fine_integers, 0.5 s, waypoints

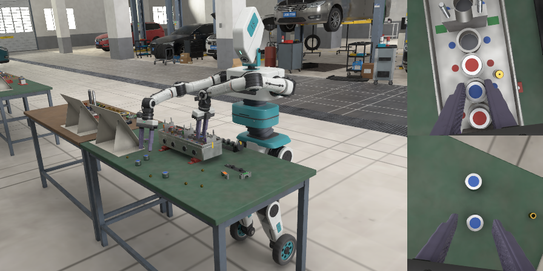R 667 -285 76, 23 6 -97, 25 -97 0, 59. L 415 -80 134, 0 -25 -97, -100 1 0, 33. Base. Camera 1666 1447 763, -61 -73 -30, -76 65 -5
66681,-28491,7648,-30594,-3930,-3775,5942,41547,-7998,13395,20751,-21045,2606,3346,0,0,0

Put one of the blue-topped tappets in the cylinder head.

66843,-28591,4885,-30591,-3928,-3782,5442,41546,-7999,13388,20758,-21044,2614,26,-10,3,-1
